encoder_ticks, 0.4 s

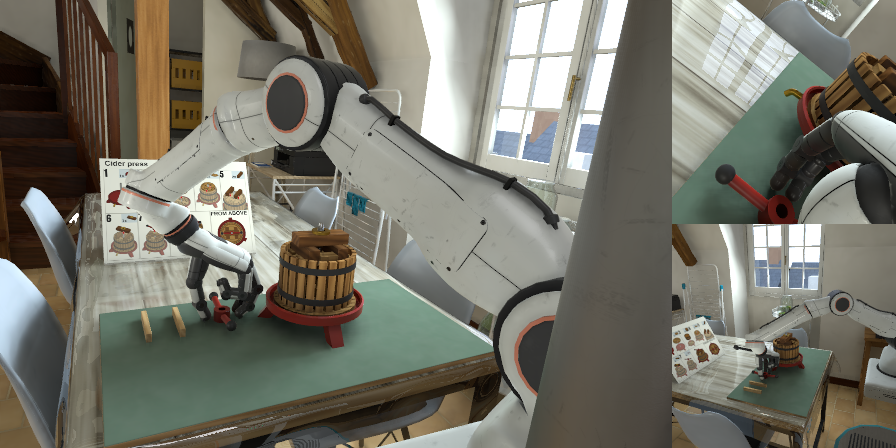R joints -28 56 65 -64 94 97, 707 183 36, 0 -3 -100, 10 -99 3, 46, tips 21 33 177, 33 100 179, 9 100 178, -14 57 94, -30 56 85. Torso joints 461. Base. Camera -160 338 463, 88 -40 -25, -39 -92 9
1734,2683,2783,1315,3117,3153,46,21,33,177,33,100,179,9,100,178,-14,57,94,-30,56,85,461,0,0,2048

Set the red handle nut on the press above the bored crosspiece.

1734,2682,2784,1315,3116,3153,34,22,38,177,33,93,178,9,94,178,-14,57,93,-29,55,85,461,0,0,2048
